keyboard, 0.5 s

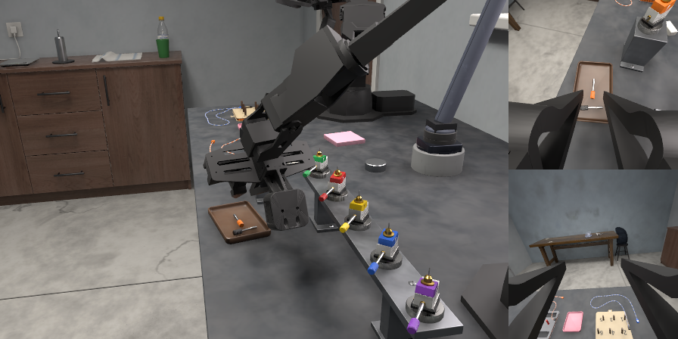R 79 41 1378, -97 11 -21, -20 6 98, 66. L -23 295 656, -26 77 59, 93 3 37, 24. Camera 1167, -1 36 93, 100 3 0

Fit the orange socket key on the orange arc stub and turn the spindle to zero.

L> a4 f35 w12 k1 e1 l1
